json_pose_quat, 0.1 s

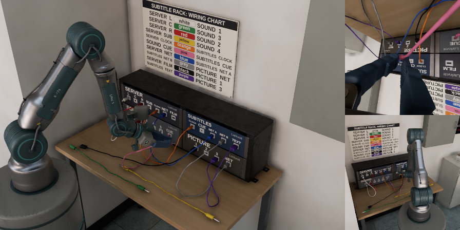R 487 -318 196, 63 -57 -52, 72 67 14, 11. Base. Camera -738 -980 1170, 76 40 -52, 46 -89 -1
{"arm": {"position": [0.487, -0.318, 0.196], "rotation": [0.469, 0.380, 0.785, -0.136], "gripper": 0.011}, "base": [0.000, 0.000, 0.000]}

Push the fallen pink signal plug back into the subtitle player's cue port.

{"arm": {"position": [0.518, -0.340, 0.194], "rotation": [0.480, 0.308, 0.816, -0.091], "gripper": 0.008}}
